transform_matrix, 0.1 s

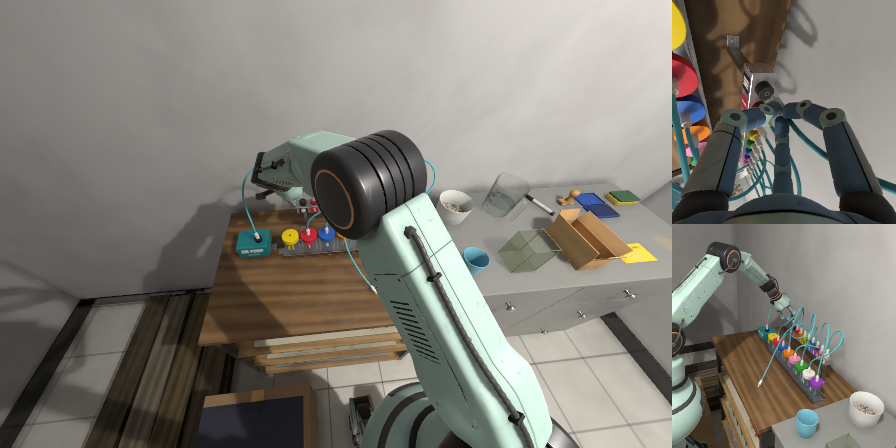R 656 269 1013, 59 -16 -79, 76 -21 62, 5, tips 0 -12 147, 8 3 143, -10 3 144. Base. Head -6 50. Camera 47 202 1552, 64 -7 -77, -11 -99 0
matrix: 0.267 0.759 0.594 0.656 0.964 -0.210 -0.165 0.269 0.000 0.616 -0.787 1.013; gripper: 0.005; thumb: 0.000 -0.012 0.147; index: 0.008 0.003 0.143; middle: -0.010 0.003 0.144
base: 0.000 0.000 0.000
head: -0.105 0.872

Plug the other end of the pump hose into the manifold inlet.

matrix: 0.267 0.759 0.594 0.656 0.964 -0.210 -0.165 0.268 0.000 0.617 -0.787 1.010; gripper: 0.000; thumb: 0.000 -0.008 0.145; index: -0.008 -0.002 0.132; middle: 0.005 0.001 0.136
